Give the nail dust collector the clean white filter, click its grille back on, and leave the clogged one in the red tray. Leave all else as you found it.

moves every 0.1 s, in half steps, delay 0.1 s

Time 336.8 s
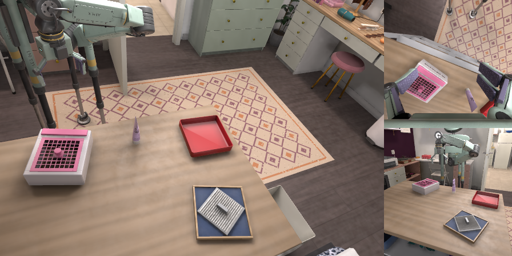C547 R414647425500600500569500572120e470618488

hold
B503501500
B512503499
B524507499
B536510498
B546513497
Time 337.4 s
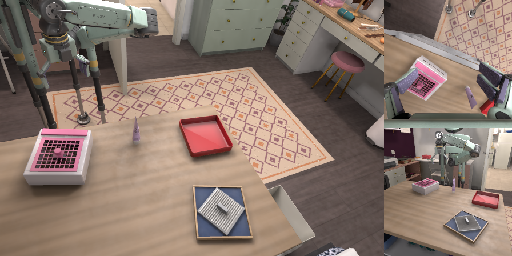C547 R419647422500600500569500572120e474618485

B555515497
B559516497
B564517497
B563517496
B561517496
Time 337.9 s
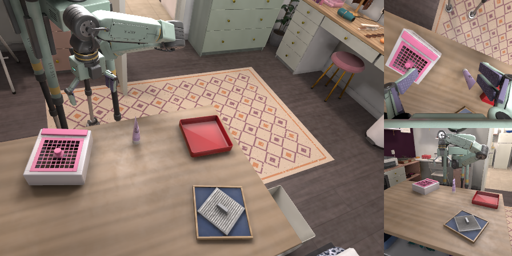C547 R446647405500600500570500571120e500618470

B556516497
B551514497
B542512498
B532509498
B520506499
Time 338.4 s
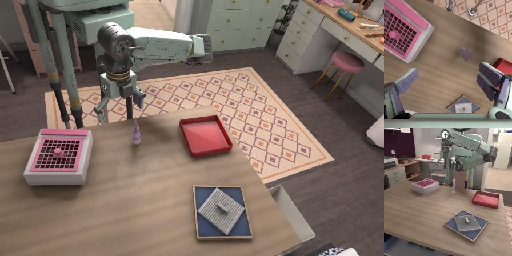C547 R469647391500600500571500570120e525618454

B508502499
hold
hold
hold
hold
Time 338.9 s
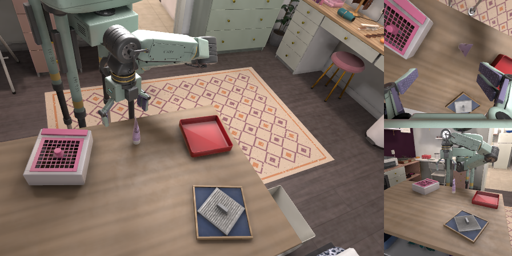C547 R472647389500600500571500570120e530618451

hold
R489500496500498500460
R475502492500494500460
R453504484500484500460
R437506479500476500460
R433508477500470500460e467468460
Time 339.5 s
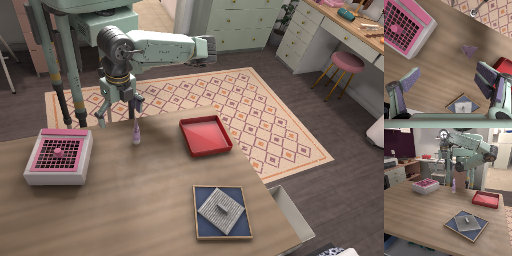C547 R466648387500600500567500574109e528615447

R436508478500466500460e472488446
R440506479498464501460e476504439
R444508481498464501463e477508444
R449508485500464500500e477506449
R448508483500462500500e474506449
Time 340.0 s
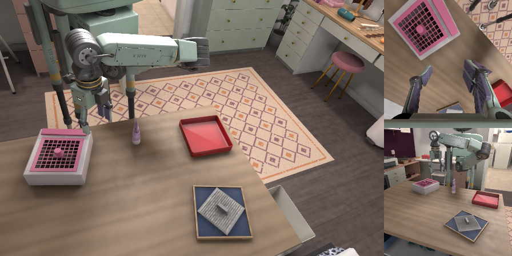C547 R450650382501600500542500591064e520612433

R449508482498464501500e475510450
R446512482498464501500e470508450
R440516479500464500500e464504449
R436520478500464500500e459510443
R433528477498468501500e457510447
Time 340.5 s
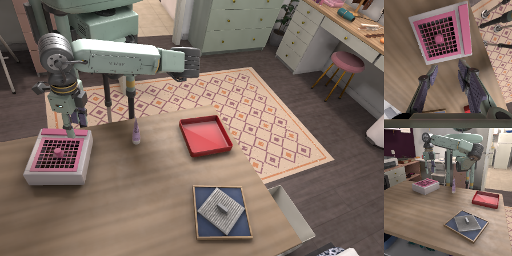C547 R435653377501600500509500600046e512613420

R440534479500474503500e463516451
R461530487500484500500e477524462
R482524494e491528474
R493516498
R497506500
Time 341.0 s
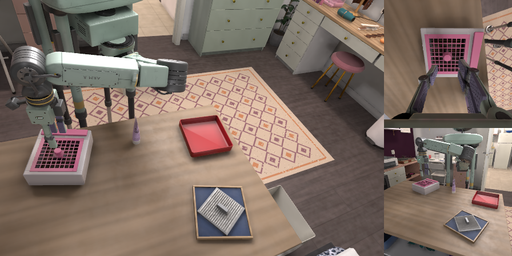C547 R423660373501600500489500599046e503618408

R500502500498500501500
hold
hold
hold
R499508498500500500490
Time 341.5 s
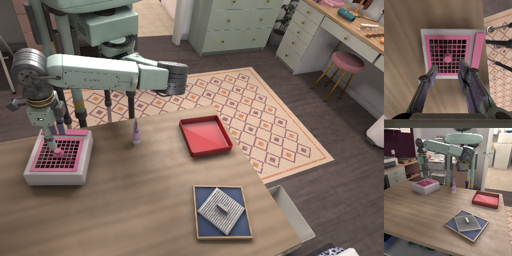C547 R422661372500600500489500599046e504619407

R496520498
R495538497
R495550497
R497554497
R497548500
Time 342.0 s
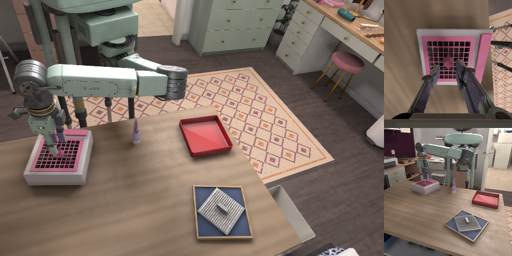C547 R421670372500600500489500599036e504622406

R500536500
R500524500
R500512500
hold
hold
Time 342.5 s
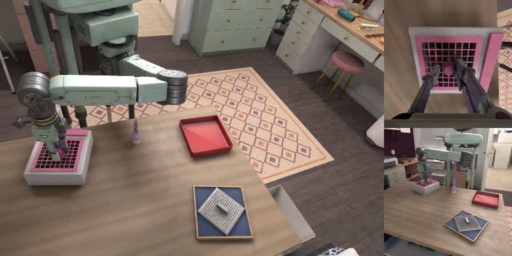C547 R421677372500600500489500599036e505626405

R500500500501500502464
hold
hold
hold
hold
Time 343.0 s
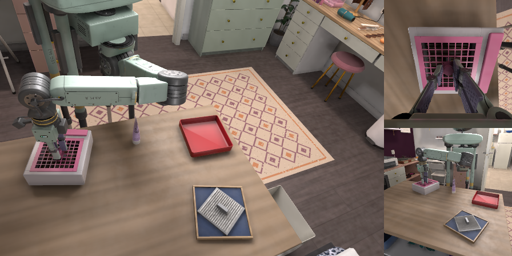C547 R421677372500600500489499599020e505626405

hold
hold
hold
hold
hold
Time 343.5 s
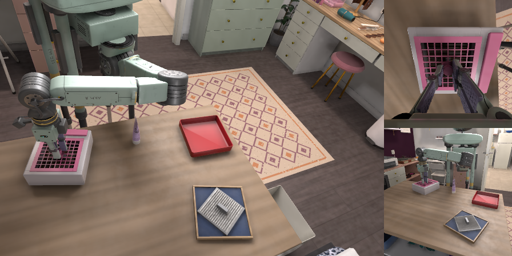C547 R421677372500600500490499599019e505626405

R500492497
R500482500
R500468500
R500462500
R500466500
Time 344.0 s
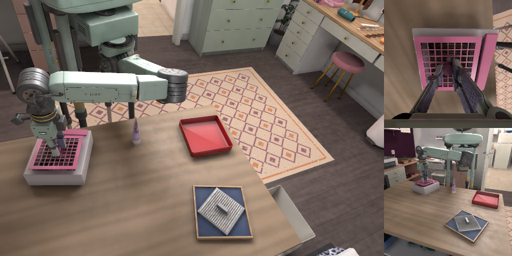C547 R421673372499600500489500599019e505624405

R500472500
R500484500
hold
hold
hold
R512498496
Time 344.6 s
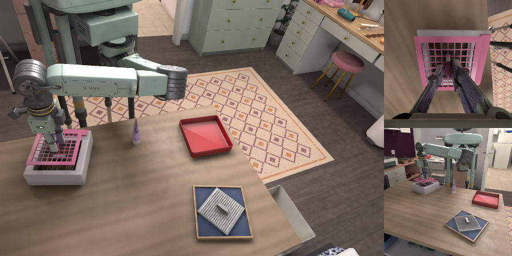C547 R421668372500600500489500599019e504622406

R526496487
R551492474
R571488463
R588490457
R597492452
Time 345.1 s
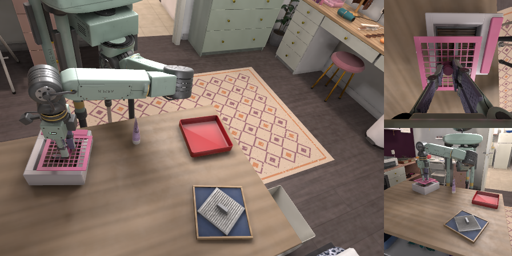C547 R433666366499600500489499599019e509623410

R597500452
R599508451
R597522452499502498500
R590538455e525516524
R573564464e520512522
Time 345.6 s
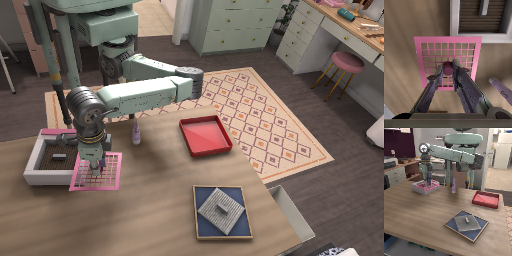C547 R461670352499600501490499600019e519630418

R554582472e519520518
R530586483e516534507
R509576495e513536503
R500556500e507528499
R498532501
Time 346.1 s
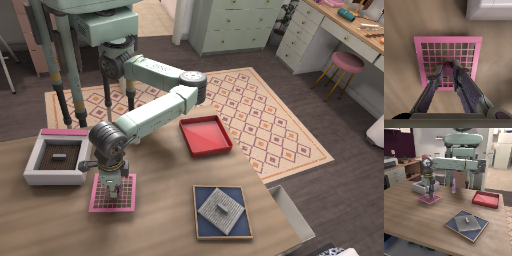C547 R469689348500600500490500600019e523636420

R500512500
hold
hold
R500502500500500500512
hold
hold
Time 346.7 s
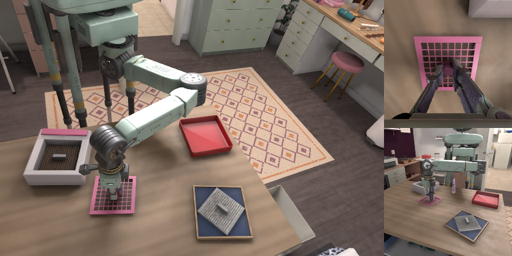C547 R469691348500600500490500600019e523638420

hold
hold
hold
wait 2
R500488500
R498474501500500500506
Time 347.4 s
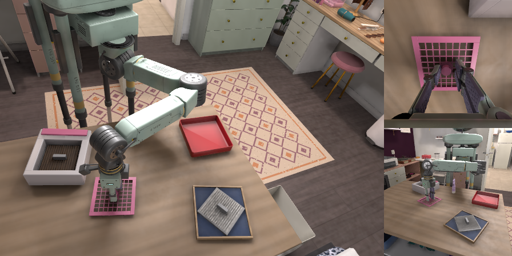C547 R469691348500600500490500600031e523638420

R493458503
R483446508
R460444520
R434448533
R419454540
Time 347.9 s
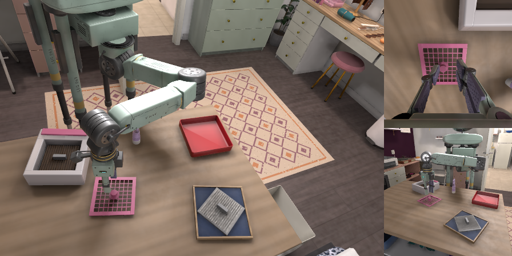C547 R463679351500600500490500600037e521632420

R413458542
R412462543
R408464546
R410468545501498502500
R410472545
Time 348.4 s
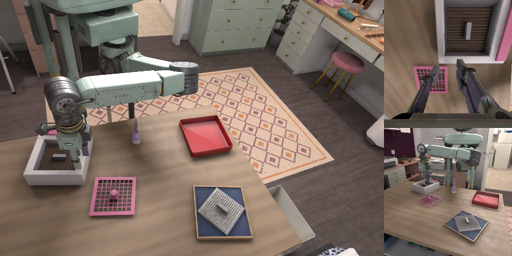C547 R440668363500600500490500600037e514623415

R417482541
R427494536
R450506525
R476514512500500500500
R493512503
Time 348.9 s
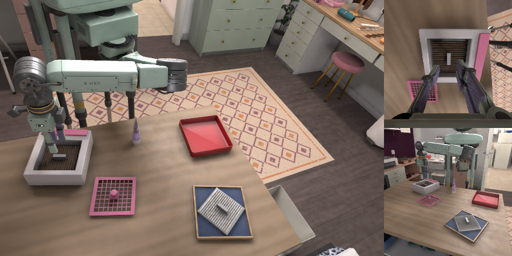C547 R422666372500600500489500599037e504617409

hold
R500502500
hold
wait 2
R500508500500500500488
R500518500
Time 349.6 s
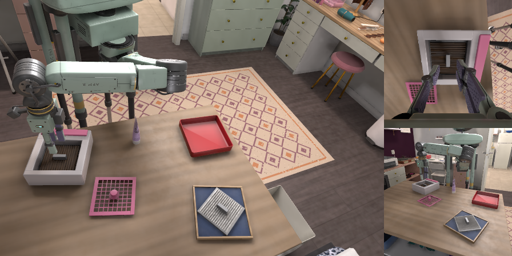C547 R421668372500600500489500599037e503617408

R500534500
R500548500
R500550500
R500546500
R500536500
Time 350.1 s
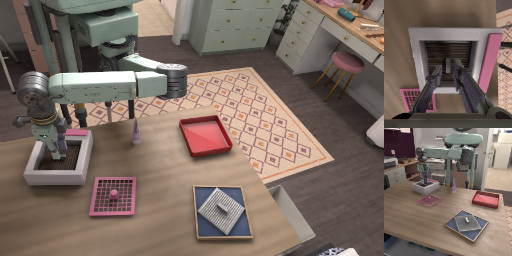C547 R421678372500600500489500599025e504621407

R500524500
R500510500
hold
hold
R500500500500500500483
hold
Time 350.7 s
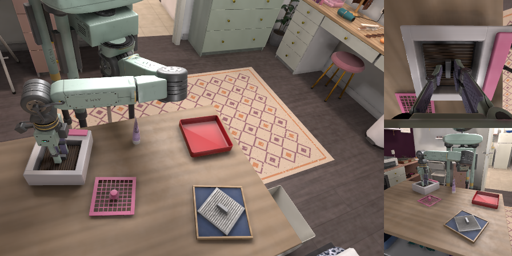C547 R421682372500600500489500599025e505623406

hold
hold
hold
hold
hold
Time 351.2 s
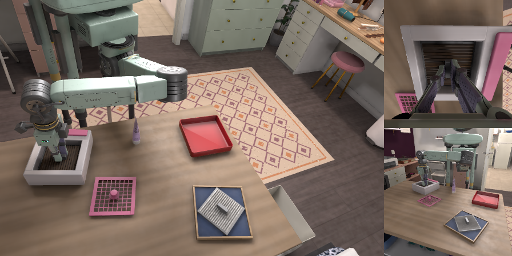C547 R421682372500600500489500599011e505623406

R500500500500500500497
R500500500500500500497
R500500500500500500497
R500500500500500500497
R500500500500500500497
R500500500500500500497
R500500500500500500504
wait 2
R500488500
R500472500
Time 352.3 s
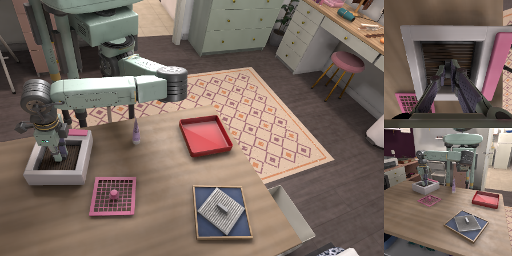C547 R421682372500600500489500599011e505623406

R501450502
R504432502
R522418508500498500500
R544416516
R567426525500496500500
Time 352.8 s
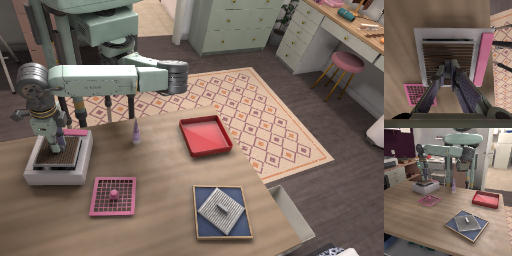C547 R423668373500600500489500599011e505618409

R583442533502496499500
R597458537502496499500
R600472537502496499500
R604480539502496499500
R603486538502496499500
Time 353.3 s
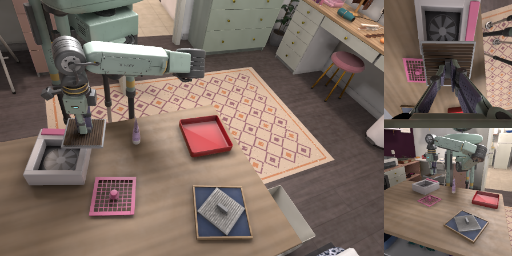C547 R445654381500600499486501599011e519617427

R604490539502494499500
R604494539502494499500e541512598
R605496541502494499500e534504609
R605496541502494499500e524496615
R604500539500494500500e517502610
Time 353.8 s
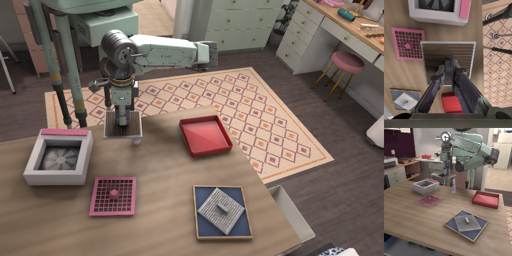C547 R472651392500600500481500598011e532622452

R603502538502492499500e507498607
R604504539502492499500e496490609
R604504539502494499500e489490601
R601508539499496498500e493508583
R604512539499494498500e487504580
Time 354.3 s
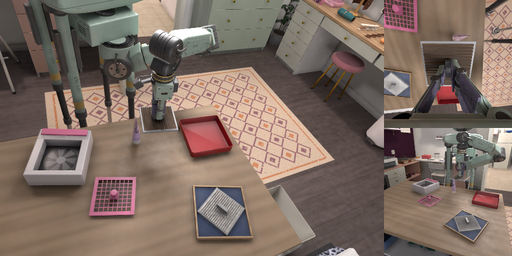C547 R500651402499600500475500597011e533621481

R604514539e487508567
R601518539502496499500e484502559
R599526536502496499500e482498554
R599532536500496497500
R590544535499496498500e496528537
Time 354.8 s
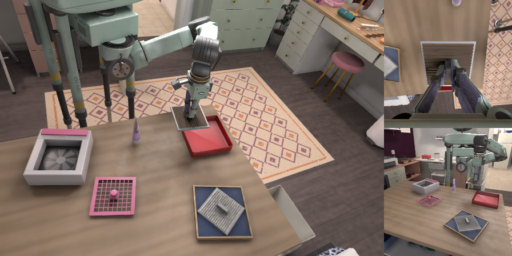C547 R527656413499600501471499596011e529623499

R582560531500496500500e492516535
R562574522e493514529
R536576512
R515564503
R504540499
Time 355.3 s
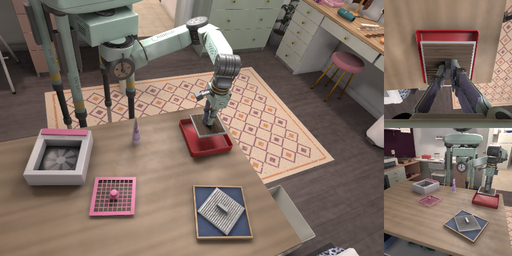C547 R546672420499600501469499595011e528629507

R500518500
hold
hold
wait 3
R497498500
hold
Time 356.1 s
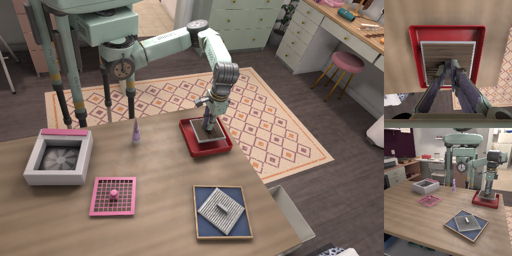C547 R546678420500600500469499595011e529632508

hold
hold
R500512500
R500524500
R500540500
R500548500
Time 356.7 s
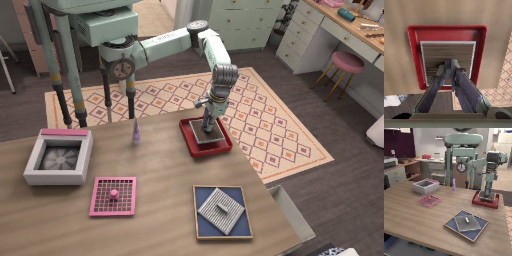C547 R546680420500600500469500595011e529633508

R500542500
R500526500
R500510500
hold
hold
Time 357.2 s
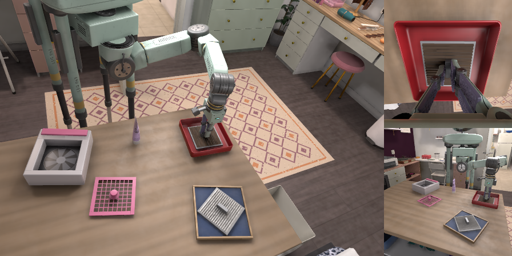C547 R546689420500600500469500595011e530637508

R501502502500500500512
hold
hold
hold
hold
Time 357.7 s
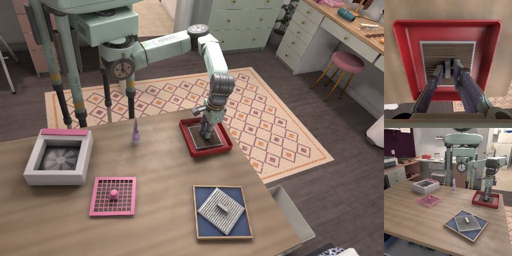C547 R546689420500600500469500595023e530637509

hold
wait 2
R500488500
R500474497500500500513
R501456489500504500500
R503446472500508500500
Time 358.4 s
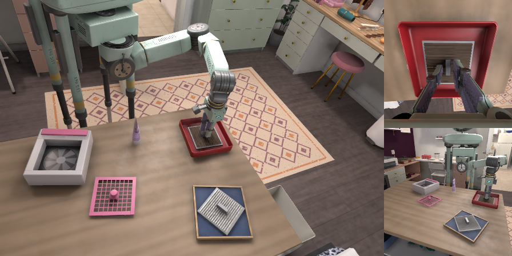C547 R546685420500600500469500595025e529636508

R507452442500516500500
R512460416500524500500
R514472403500532500500
R514480406500534500500
R512486410499536498500
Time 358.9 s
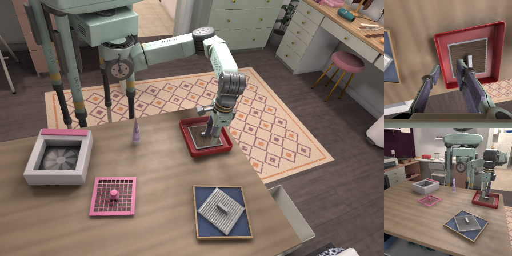C547 R549674401499600501489499599036e534630492

R510490417499536498500
R511492424499536498500
R512494426499536498500
R512494423499536498500
R511494422499536498500
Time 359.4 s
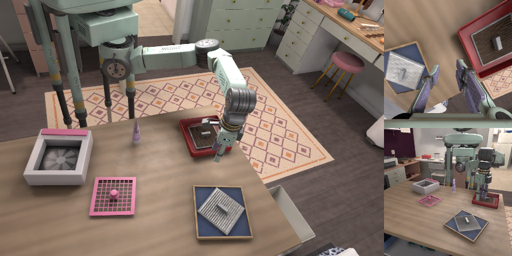C547 R552672380500600501522499597036e537631469

R511496419499536498500
R513498412499536498500
R513500402499534498500
R515502401499530498500
R514506406499524498500
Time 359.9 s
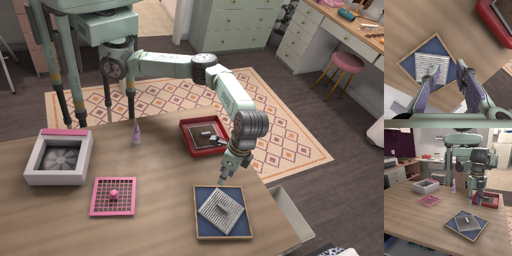C547 R555671354499600501554500584036e531632437

R513514417499516498500
R509518444499510498500
R506518472
R505512491
R502506496
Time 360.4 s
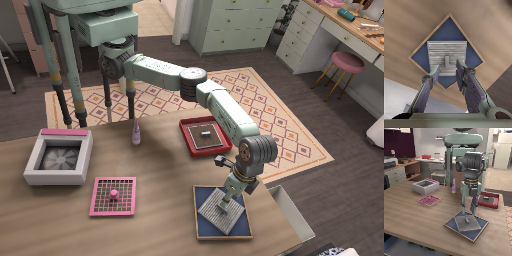C547 R557674341499600501561500579036e523634422

R502502499
hold
hold
hold
R497512500499498498489
R497526500
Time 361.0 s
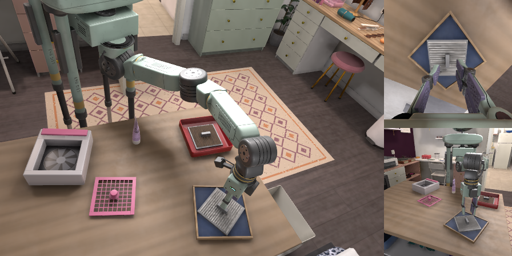C547 R557675341500600500561500579036e523634422

R498544501
R498554501
R498548501
R500532500
R500518500
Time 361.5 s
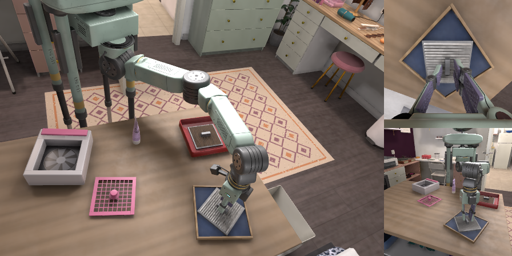C547 R557686341501600500560500580025e527640425

R500506500
hold
R500498500500500500483
hold
hold
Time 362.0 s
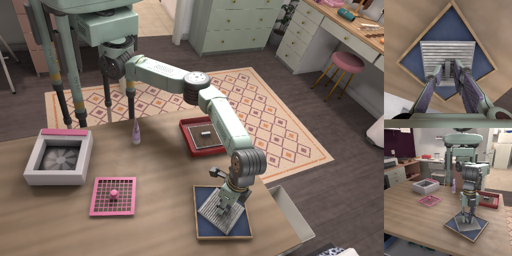C547 R557688341501600500560500580024e527640425

hold
hold
hold
R500500500500500500496
hold
